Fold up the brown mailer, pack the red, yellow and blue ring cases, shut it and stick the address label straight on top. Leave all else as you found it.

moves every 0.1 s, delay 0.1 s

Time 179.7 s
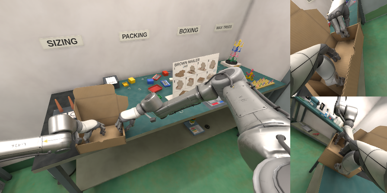C537 R471647369472596495406472481004t517541633i524561634m508562634r489548562e578563352 L434652360500600502445501416065t512491633i526410635m507410635r489457569e368567276 E477537

R496511499501500489500t497518493i500495498m499494497
R496515499501500489500t497516495i500496499m499495498
R496519499501501488500t501515495i499496499
R497521499501500490500t501514496m499496498
Rt501513496i499497499
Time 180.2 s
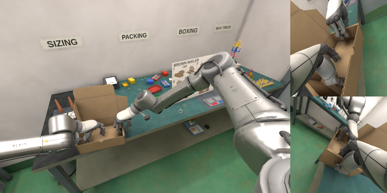C537 R469648370490599500402490481005t517540633i525561634m506562634r489547558e566552357 L434653361499600502445501416065t512491633i525410635m507410635r489457569e368568277 E477537

R500520500498500497500t501513496i499498499m500497499r500500502
R500520500t501514495m500498499
Rt501514496
Rt501514496i500499500
Rt501514496m500499500
R501519499t501507498r500500502
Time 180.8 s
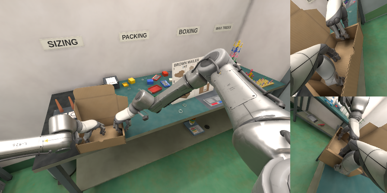C537 R469648370492600503402493480006t516538634i525559634m506560633r489546557e562549358 L434653361499600502445501417065t512490633i525409635m507410635r489457569e368567278 E477537

Rt500501500i500500499m500500501r500500501
Rt500499500i500501500m500501500
Rr500500501
Rt500501499i500502500m500502499
Ri500502500m500502500
Rt500499499i500506500m500505500r500500503
